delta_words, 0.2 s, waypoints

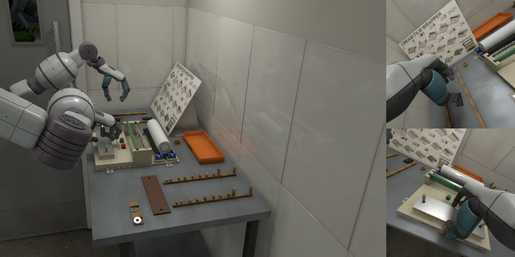R -335 623 1292, -4 99 17, 96 -1 29, 29, tips 24 25 136, 25 93 137, 9 56 79. L -353 540 1619, -1 100 -1, -96 -1 -29, 40, tips 22 -28 153, 34 -88 154, 9 -88 154. Base. Camera 1476, 2 39 92, 100 -5 0

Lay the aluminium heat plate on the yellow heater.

R right 0 tipaway 0 close 15t501519493i503481493m500500500 L right 0t500499500i500501500m500500500 B500500500
